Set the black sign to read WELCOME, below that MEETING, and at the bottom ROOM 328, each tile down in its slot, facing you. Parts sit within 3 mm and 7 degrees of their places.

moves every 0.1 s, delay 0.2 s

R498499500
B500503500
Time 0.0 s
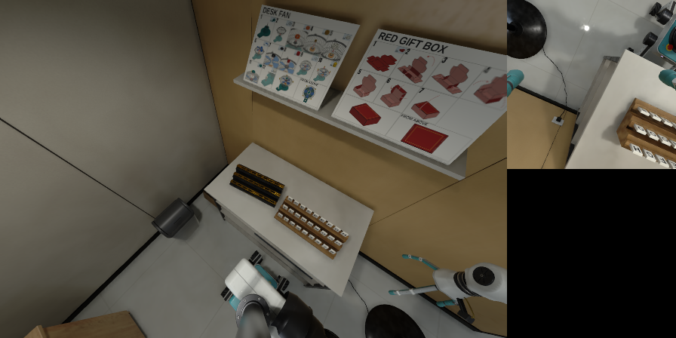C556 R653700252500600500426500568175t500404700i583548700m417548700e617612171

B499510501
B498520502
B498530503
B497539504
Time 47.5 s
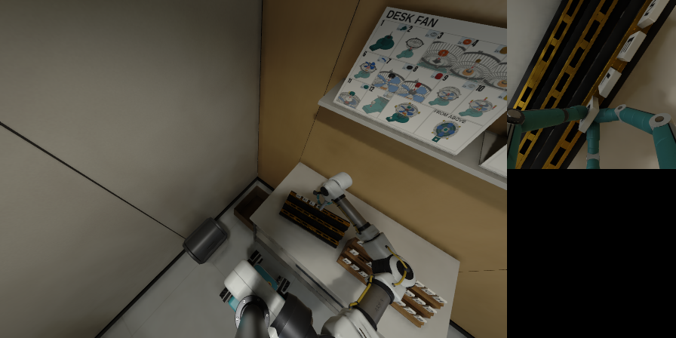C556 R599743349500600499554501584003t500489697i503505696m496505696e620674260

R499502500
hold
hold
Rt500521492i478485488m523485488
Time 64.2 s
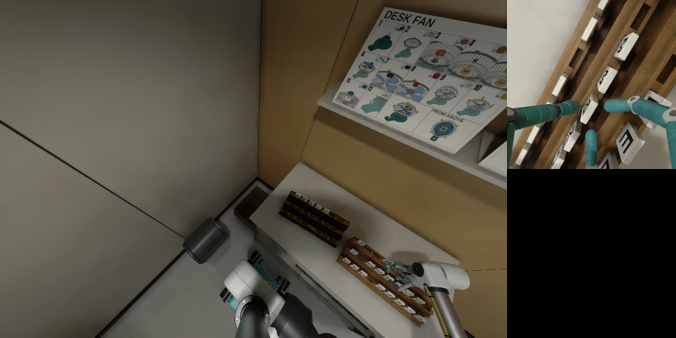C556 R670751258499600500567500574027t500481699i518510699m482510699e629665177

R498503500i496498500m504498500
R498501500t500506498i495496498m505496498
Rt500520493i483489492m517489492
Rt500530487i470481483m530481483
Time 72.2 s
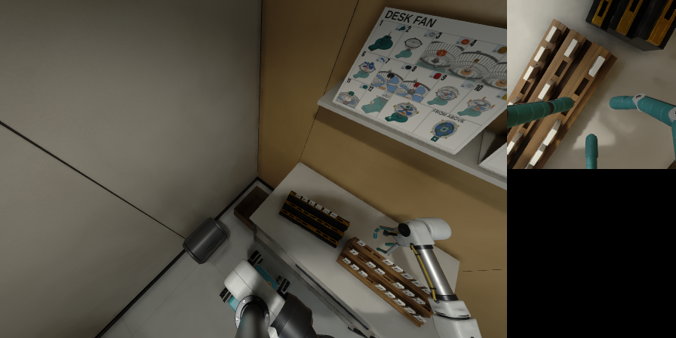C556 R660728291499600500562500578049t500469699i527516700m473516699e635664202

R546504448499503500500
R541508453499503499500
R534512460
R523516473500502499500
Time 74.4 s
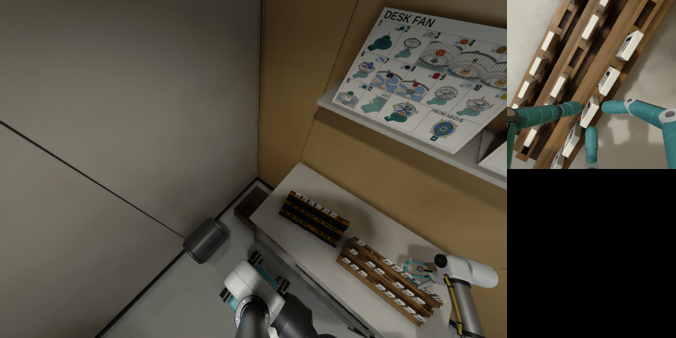C556 R687743260500600500567500575025t500481699i516510700m484509699e632664186

Rt500499500i499499500m501499500
Rt500504499i496497498m504497498
Rt500517494i484489493m516490493
Rt500529488i470481484m530482484
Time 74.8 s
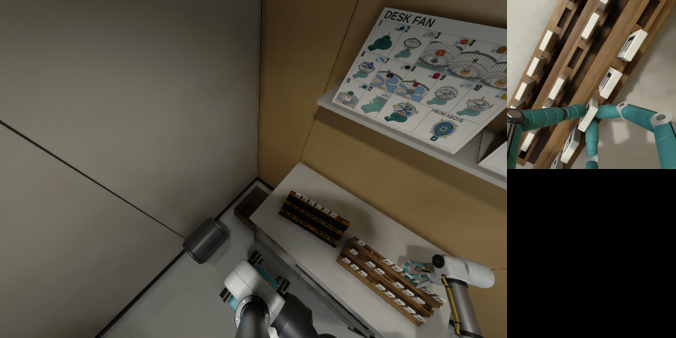C556 R687745260500600500567500575011t500486699i509506699m491506699e632665186

R498497500t500531486i465478479m534478480
R498489500
R498478501t500529487i468478480m530478481
R496465503m530479482
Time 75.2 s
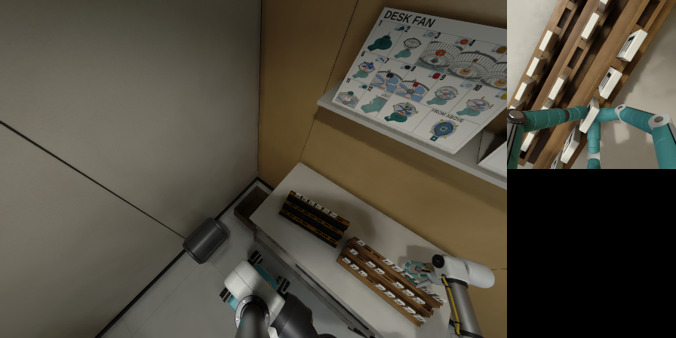C556 R687744260500600500567500575003t500490698i504505698m496506697e632665186

R491457507t500528488i469478481m529479482
R481458520500499500500
R470465533500498500500
R459477547499497500500e506496525
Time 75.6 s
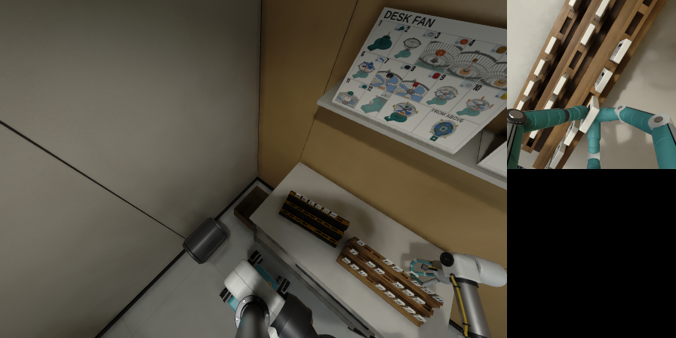C556 R686732262500600501567499575003t500490698i504505698m496506697e632663186

R452486554499497500500e506499530
R449493558500497500500e506501535
R447499559500497501500e505504539
R448502559500497501500
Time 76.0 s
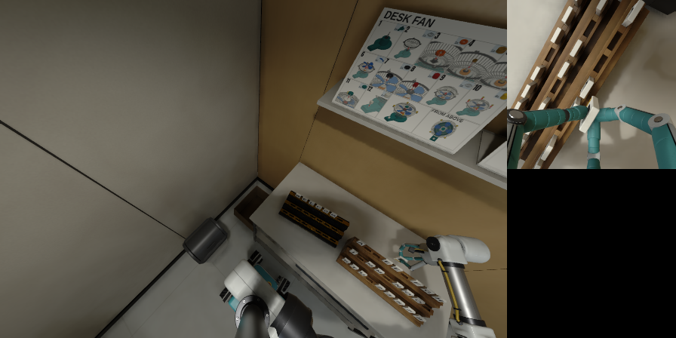C556 R672725278500600500564500577003t500490698i504505698m496505697e634661193

R448503559500497501500
R448504558501497500500t500527488i470478481m528478482
R447505558501497500500
R448508558501497500500e495506551
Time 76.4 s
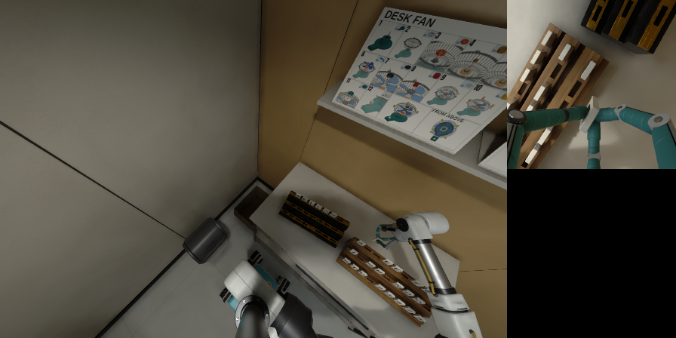C556 R654726300500600500561500579003t500490698i504505698m496505697e636662208

R449511557500497500500
R455516551500497500500
R461519543501497500500
R473522528
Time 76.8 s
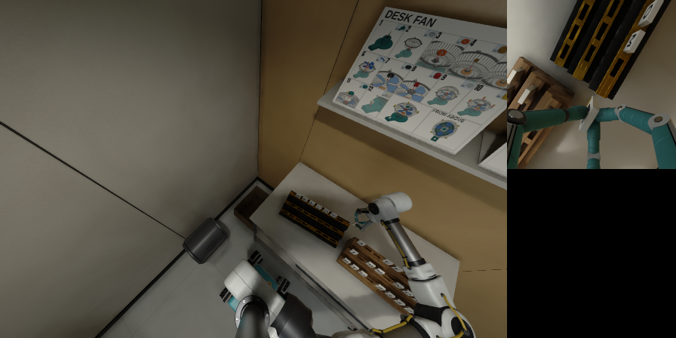C556 R636729321500600500558500581003t500489698i504505698m496505697e634665227

R485521515
R494514505t500528488i469477481m529477482
R498506501
hold
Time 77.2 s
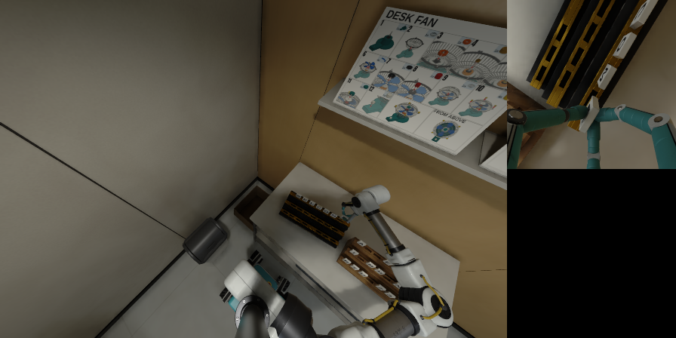C556 R628738330500600500556500583003t500489698i504505698m496505697e631670238

hold
Ri470477481m528478482
hold
hold
Ri470480482m529480483
R499499499
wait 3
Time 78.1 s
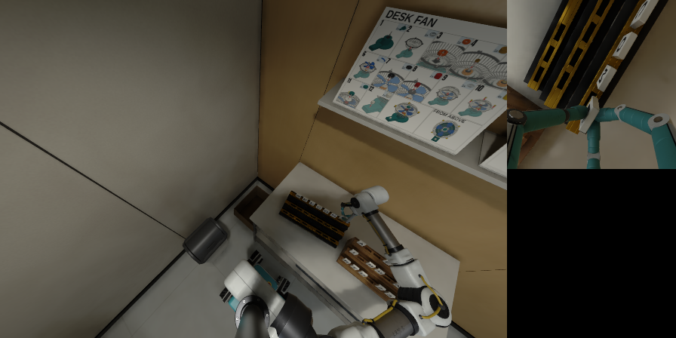C556 R628738330500600501556500583003t500490698i504505698m496505697e631670238

R498499500499500500500
R498501500
R497503501499499501500
R497504500499499502500
R497504500
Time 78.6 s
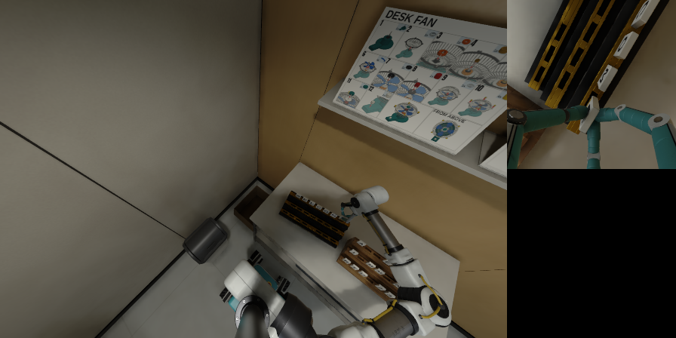C556 R628739330499600500556500583003t500490698i504505698m496505697e631671238

R498504500
R498505500
R499505500
R499505500
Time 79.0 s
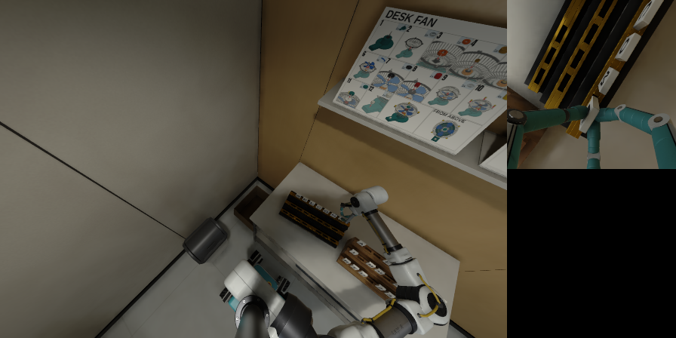C556 R627740330497600499555502583003t500490698i504505698m496505697e630671239

R499504500
R498504500
R498504500
R498505500
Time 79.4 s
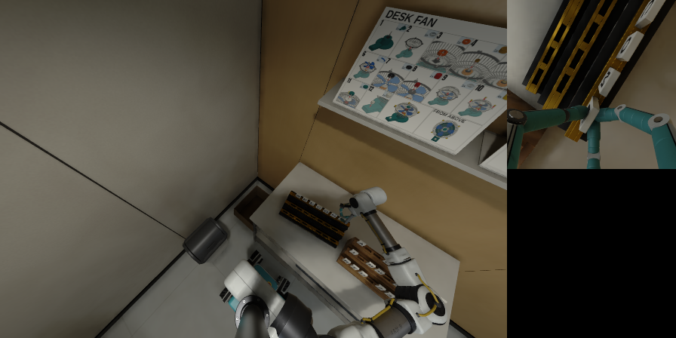C556 R627743330497600499555502583003t500490698i504505698m496505697e630673239

hold
hold
hold
Rt500523491i474482485m525483486
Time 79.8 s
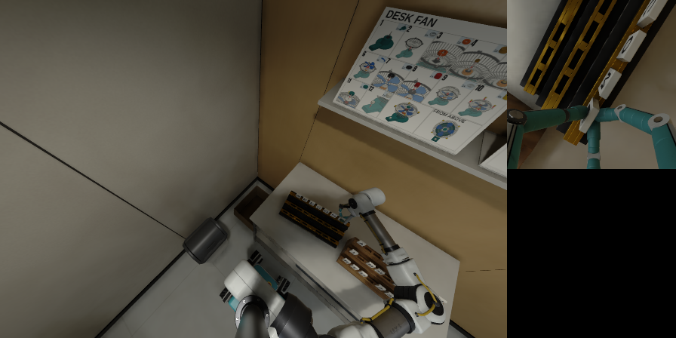C556 R627745330497600499555502583003t500490698i504505698m496505697e630673239

R499498500t500510497i489492495m511492495
Rt500499500i501500500m500500501
Rt500499500i501501500m499501500
R498498500t500499500i501501500m499501500
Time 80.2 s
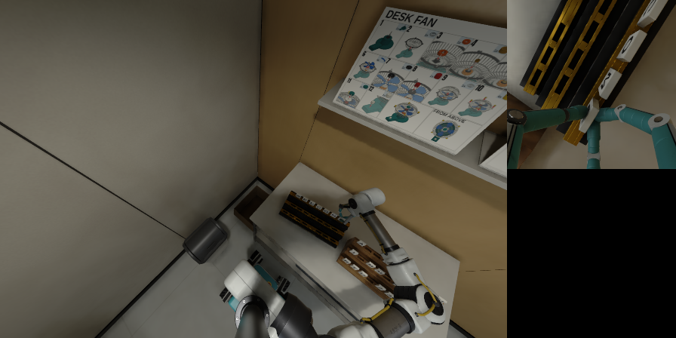C556 R627744330497600499555502583005t500488699i505506698m496506698e630673239

R498496500t500499499i501501499m498501499
R498487500t500496500i504502500m496502500
R499477498t500488500i512505501m488505501
R502471492500500499500t500483501i517507501m483507501
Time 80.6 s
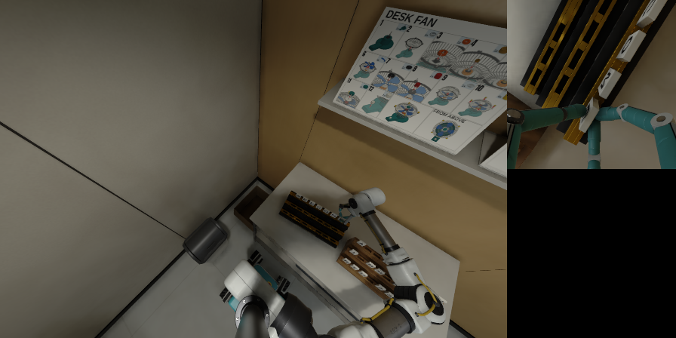C556 R627744330497600499555502583009t500486698i507507698m494507698e630673239

R506470483500501499500t500486501i516507501m483507501e508483482
R514476466500502499500t500494501
R522483451501504499500i505502501m495502501
R527491440501505499500i502500500
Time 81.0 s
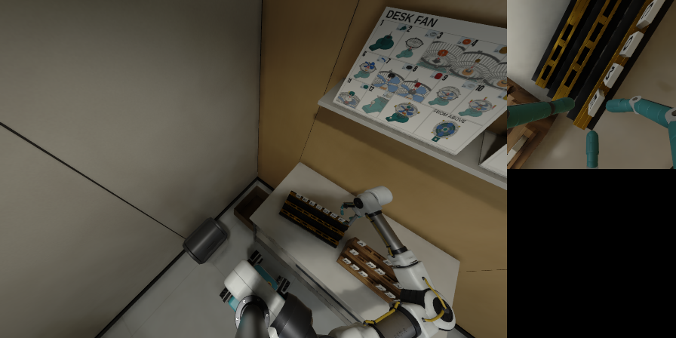C556 R629735326498600499556501583045t500469699i524515699m476515699e632669236

R528496435500505499500i501500500
R529500433499505499500t500499500
R529503434499505500500
R529508434500505500500
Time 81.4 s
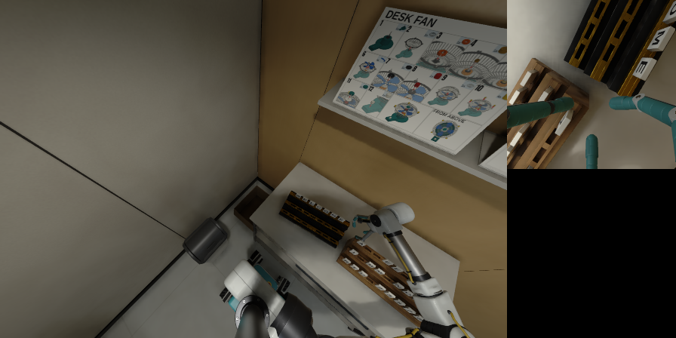C556 R639732305500600501561499580049t500469700i527516699m473516700e635667216

R528512437500504500500e493493441
R524520445499504500500
R518525458499503500500
R510527474
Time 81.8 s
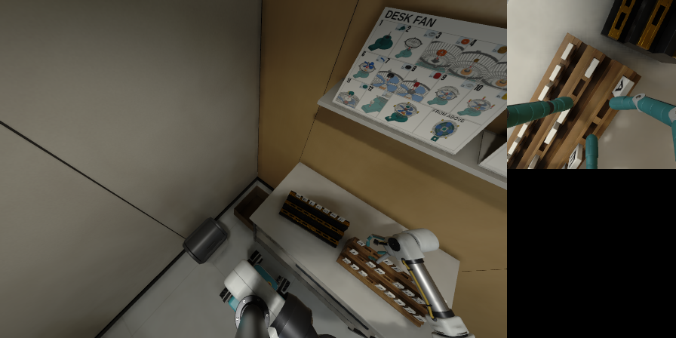C556 R651736280500600501566499575050t500468700i527516699m473516700e633665190

R505523487500501500500
R501514495
hold
hold
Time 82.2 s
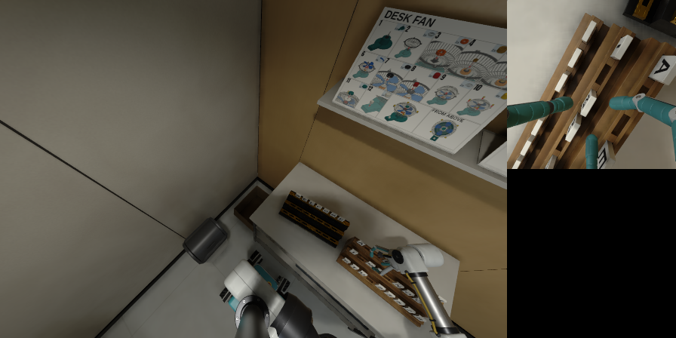C556 R654745273499600500567500574050t500468700i527516699m473516700e631666184

hold
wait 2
R498506501t500506500i495497500m505497500
R497514501t500512500i491494500m510494500
R497520500t500512500i490494500m510493500
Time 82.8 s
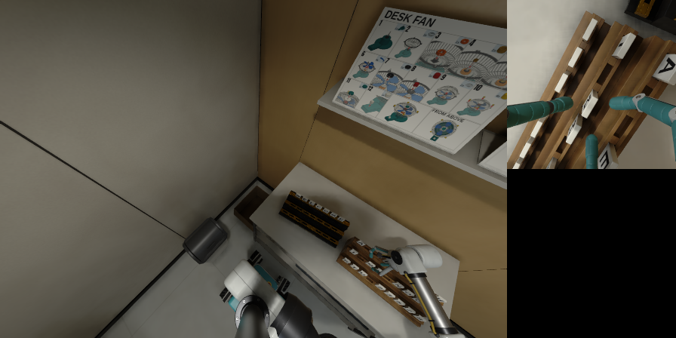C556 R654746273500600500567500574048t500469700i526515699m474516700e631667184

R498519500t500513500i490494500m510493500
R498514500t500512500i490494500m510494500
R498508500t500504499i495498499m505497499
Rt500513495i483491493m517490493
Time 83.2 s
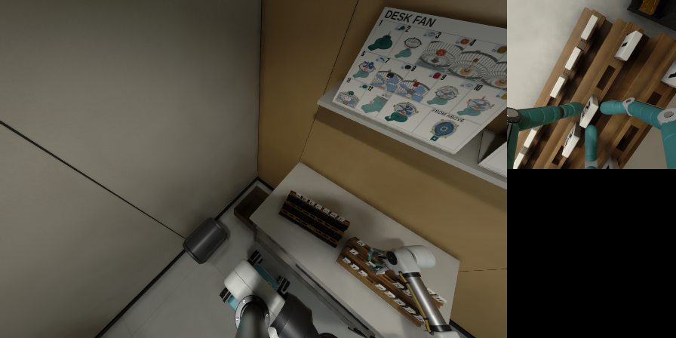C556 R653753273499600500567500574017t500486700i513508699m487507700e631669185

Rt500523489i472483485m528483485
Rt500531486i467479482m534479481
Ri475480485m528479483
Ri476479485m527478483
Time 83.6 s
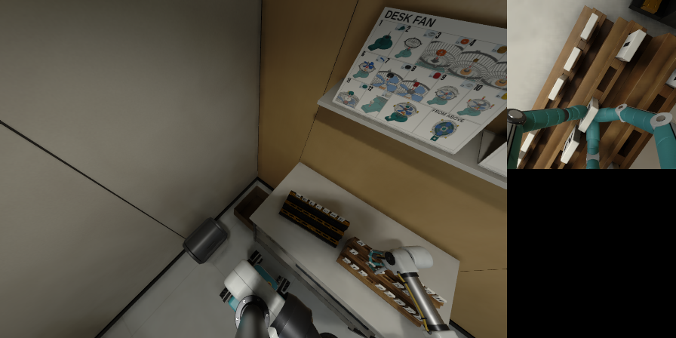C556 R653754273500600500567500574004t500489698i504505696m495505697e631669184

R499497500t500530487i476478486
R499489500t500529487i477478485m527477483
R498478500
R495466503i477477485m526476483
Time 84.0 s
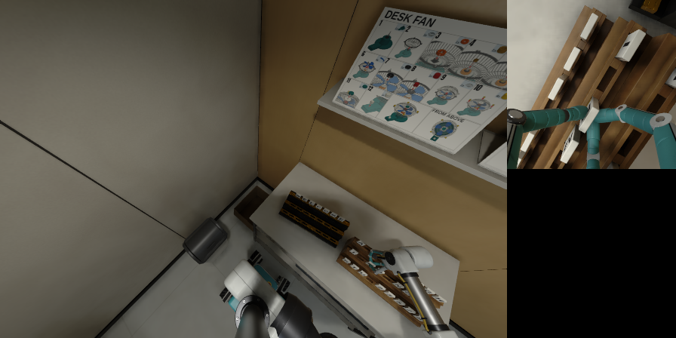C556 R653753273500600500567500574003t500489698i503505696m496505697e631669184

R490460508
R477462520499499500500i478477485m525476483
R463470533499498500500e507495526
R452480545i479476486m524476484
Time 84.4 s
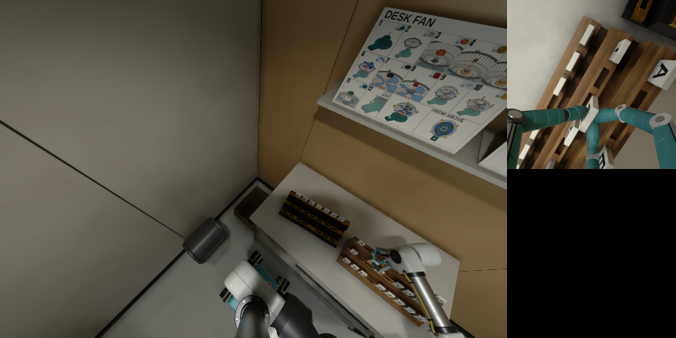C556 R651743275500600501567500574003t500489698i503505696m496505697e631667185

R445488550500498500500
R442494553500497500500
R441497553500497500500i480476486m523475484
R441499554500497500500e499510559
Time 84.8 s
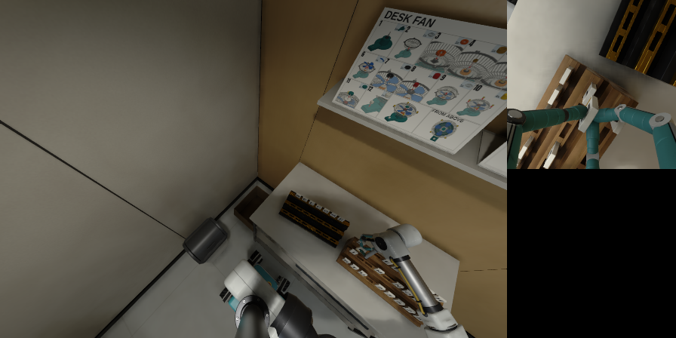C556 R635736291500600500565500576003t500489698i504505696m495505697e634667197

R441501554i481476487e496507559
R441501554501498500500
R441502553501498500500i482476488m522475485
R441502553501497501500
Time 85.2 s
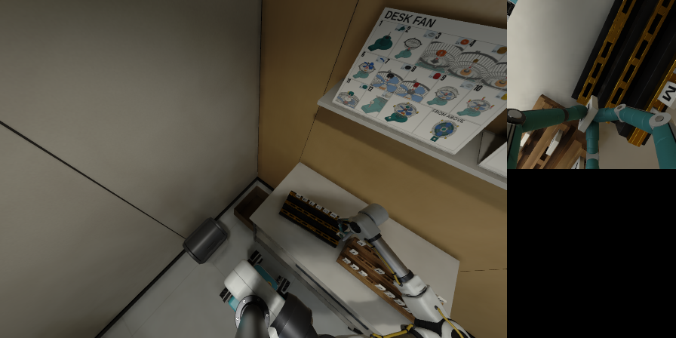C556 R614737310500600500563500578003t500489698i504504696m495504697e634670219

R442502553500497500500i483475487m521475485
R442502553500497500500e475504563
R441502553e471502561
R441504553501498500500t500531486i484475488m520475485e466503559
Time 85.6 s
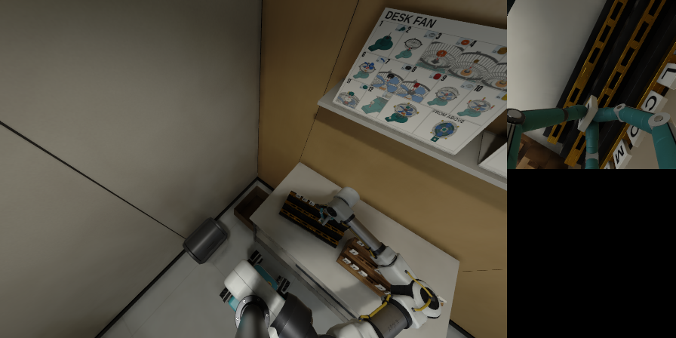C556 R594738330500600500560500580003t500488698i504504696m495504697e629674242

R443508552501498500500e462505556
R448514547501497500500e461507550
R456518540i486475488m519475486e465508539
R470521526
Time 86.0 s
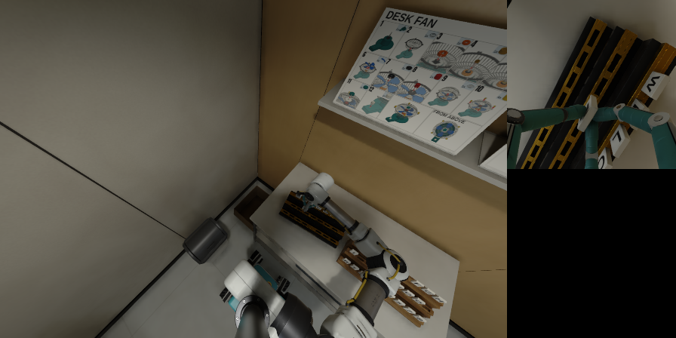C556 R574740348500600499558501582003t500488698i504503696m495503697e617674265

R483520514
R493514505t500532486i487475489m518475486
hold
R498500500501499500500i488475489m517474487
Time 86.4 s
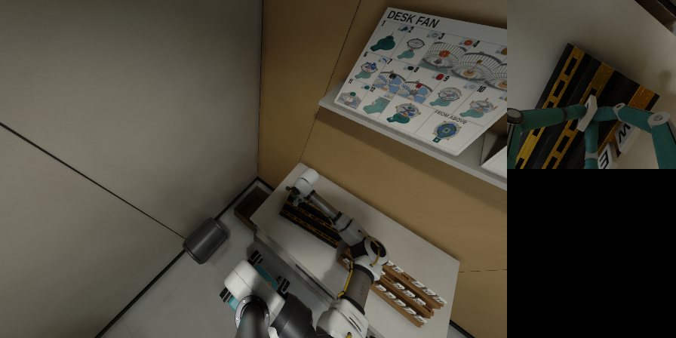C556 R565747357500600500557500582003t500487698i504503696m495503697e607677275

hold
hold
R499499500
R499501501500500501500
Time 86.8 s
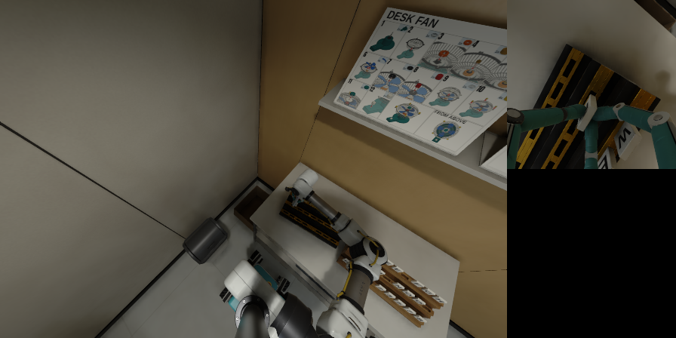C556 R564748358500600500556500583003t500487698i504502697m496502697e607678276

R499503501500499501500
R499504501
R498505500
R498505500
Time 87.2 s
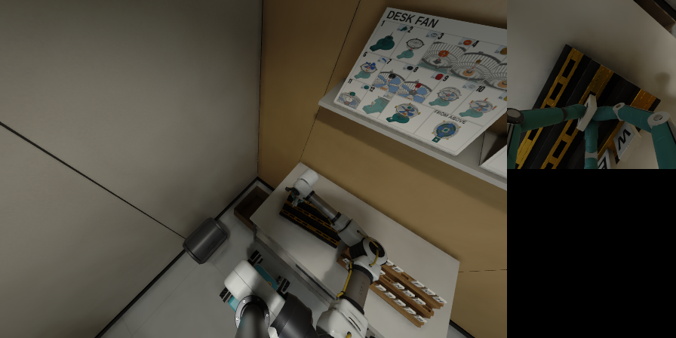C556 R564749358499600500555500583003t500487698i504502697m496502697e607679276

R498505500
R499505500
R499505500
R498505500
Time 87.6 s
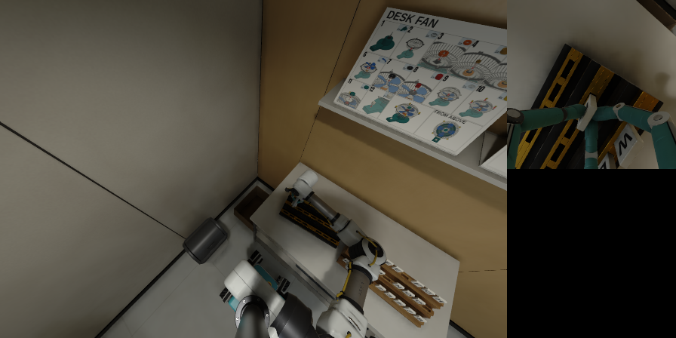C556 R564751358499600500555500583003t500487698i504502697m496502697e606680275

R498505500
R499505500
R499505500
Rt500534485i488476490m516475487
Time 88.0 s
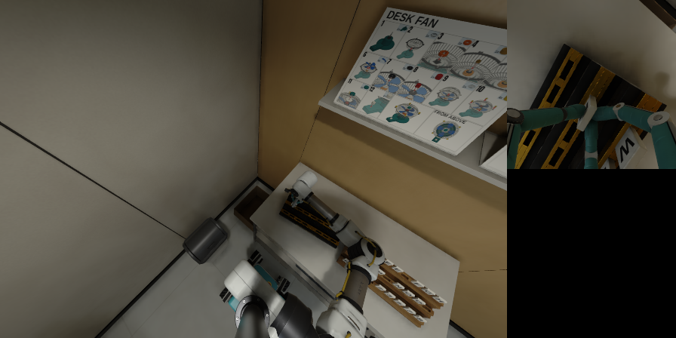C556 R564753358499600500555500583003t500487698i504502697m496502697e606681275

hold
hold
Rt500517494i493490496m509489495
R499499500t500499500i500499500m501500500
Ri501500500m499500500
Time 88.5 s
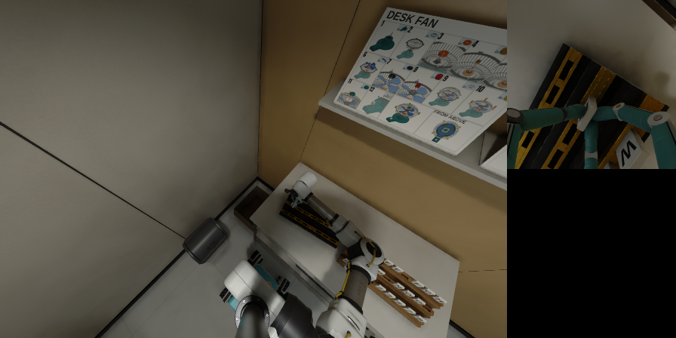C556 R564755358499600500555500583003t500487698i504502697m495502697e606682275

R499499500t500499500i501500500m499500500
Rt500499500i502501500m498501500
R499496499t500498500i503501500m498501500
R499487499t500491500i513507501m487507500
R499475499t500484500i518510501m482510501
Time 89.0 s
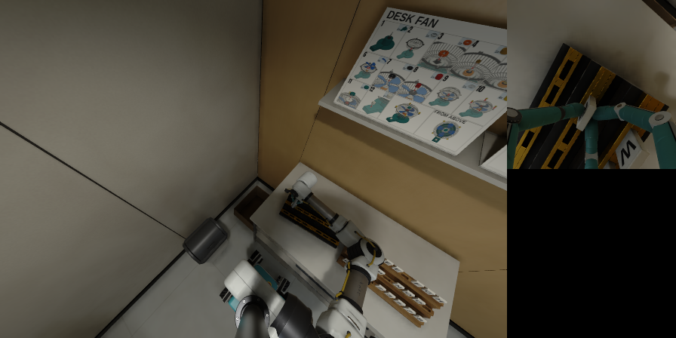C556 R564754358499600500555500583008t500483699i506504697m494504698e606682275

R503463496t500486501i517510502m483510502
R510456491t500494500
R525457480500501499500t500500501m496503501e524477482
R538464470499502499500m498501500
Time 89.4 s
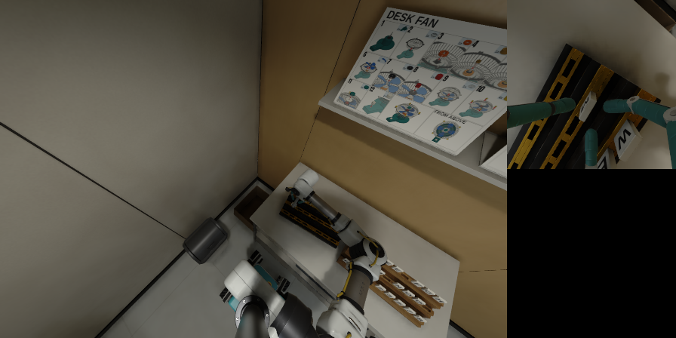C556 R565745357499600501555500583046t500468699i524514699m476514699e609677274

R549476461499502499500i501501500
R555485456499502500500
R558492453499503500500
R559494453
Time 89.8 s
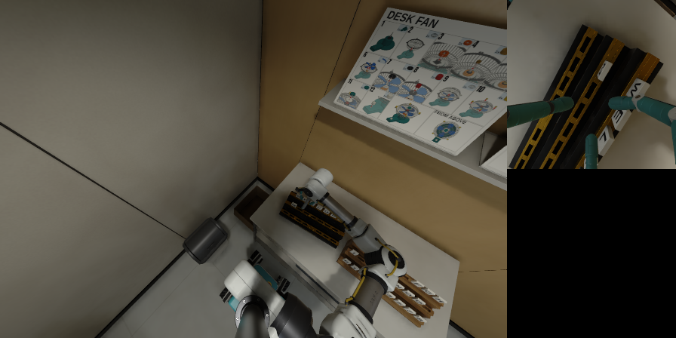C556 R577734348500600501557500582049t500469700i527515699m473516700e618672265

R558495453499503500500e528494441
R558495454e524492442
R558495454500502499500
R558495454500502499500
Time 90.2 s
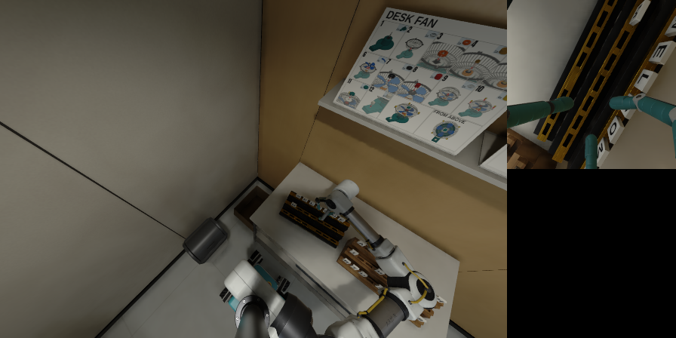C556 R598732331499600500559500581050t500469700i527516699m473516700e629671245

R558495453500503500500
R558494453499503500500
R558494454
R558495454499502499500e503490451
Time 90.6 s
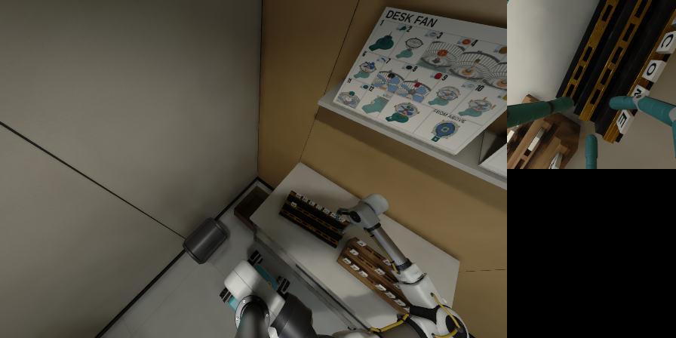C556 R620730315500600501561499579050t500469700i527516699m473516700e635668224

R559495454500503499500e501489454
R559495453
R558498453500502500500
R557501454499502500500
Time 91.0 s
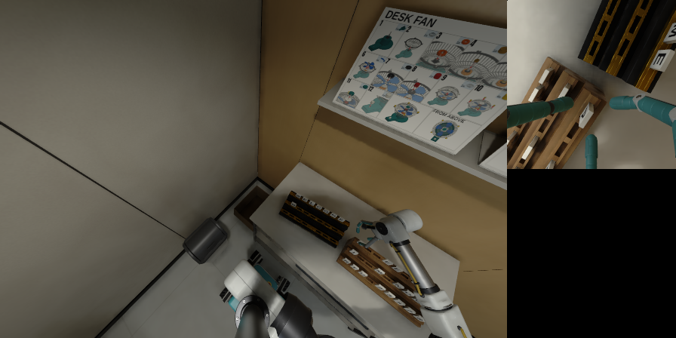C556 R641729298500600501564500577050t500469700i527516699m473516700e636665206

R552506459499503500500
R545511465
R531515475
R518516485
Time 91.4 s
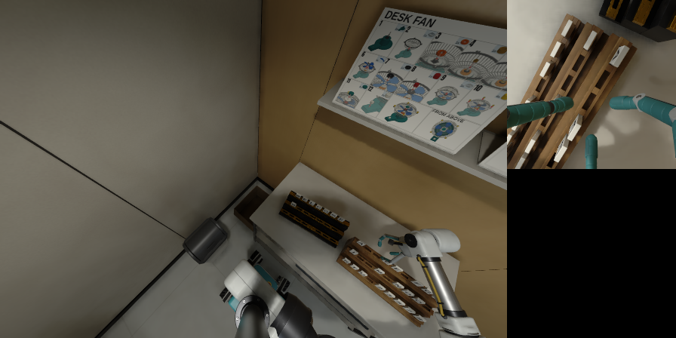C556 R662730282499600500566500575050t500469700i527516699m473516700e634664194

R506511494
R501504498
hold
hold
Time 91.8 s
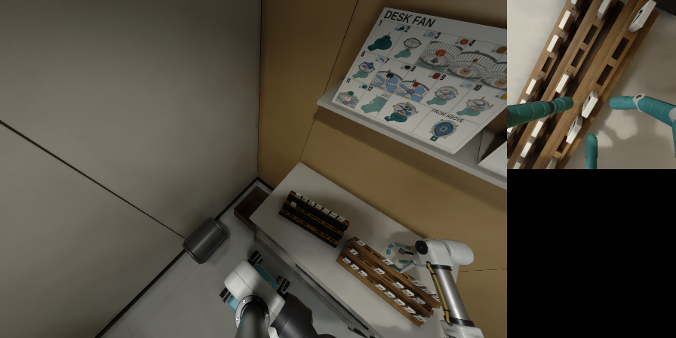C556 R671736275499600500567501574050t500469700i527516699m473516700e633665191

hold
R497507501t500504500i498499500m503499500
R497516501500501499500t500509500i493496500m507496500
R497521501t500513500i490494500m510494500e499504499
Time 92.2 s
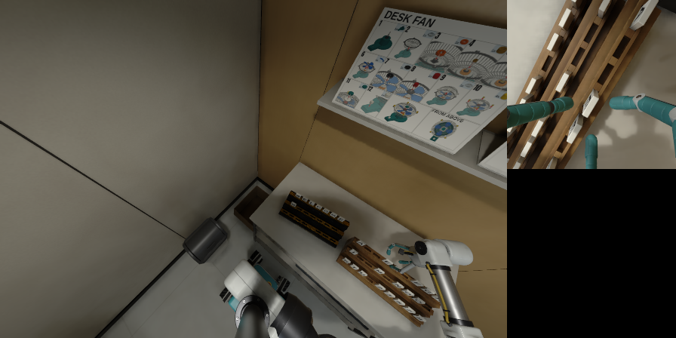C556 R671736275499600500567500574050t500469700i527516699m473516700e633665191

R498520501t500513500i490494500m510494500
R498513500t500513500i490494500m510494500
R498508500t500506500i490494500m510494500
R498503500t500505500i496498500m504497500
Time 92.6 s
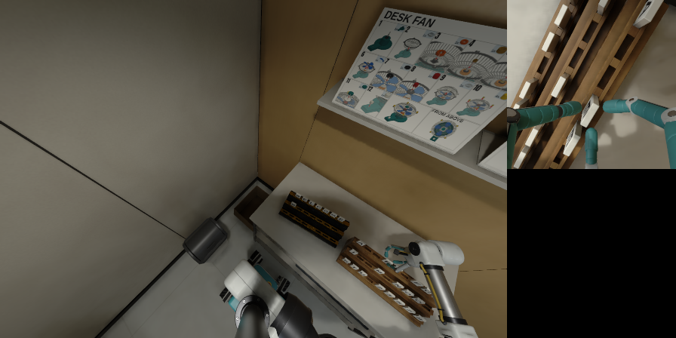C556 R670743275500600500567500574024t500484700i517510699m484509700e633667191

Rt500501499i496497500m499500500
Rt500509497i494496497m507495497
Rt500518492i481487491m521487490
Rt500527488i471481484m532481483
